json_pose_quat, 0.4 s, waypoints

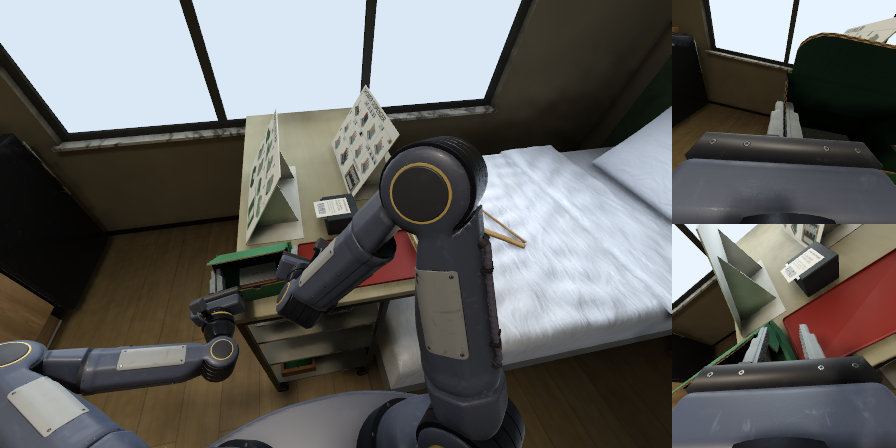R 481 -28 159, 85 -10 -51, -32 -88 -35, 44. L 504 203 104, 99 11 -7, 12 -99 8, 2. Base. Head -12 47. Camera 50 -15 727, 67 -14 -73, -21 -98 0
{"right": {"position": [0.481, -0.028, 0.159], "rotation": [0.074, -0.837, 0.232, -0.490], "gripper": 0.044}, "left": {"position": [0.504, 0.203, 0.104], "rotation": [0.011, -0.730, -0.073, -0.680], "gripper": 0.002}, "base": [0.000, 0.000, 0.000], "head": [-0.210, 0.820]}

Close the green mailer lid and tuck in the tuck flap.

{"right": {"position": [0.484, -0.021, 0.210], "rotation": [0.117, -0.820, 0.362, -0.427]}, "left": {"position": [0.504, 0.203, 0.103], "rotation": [0.011, -0.732, -0.073, -0.677], "gripper": 0.000}}
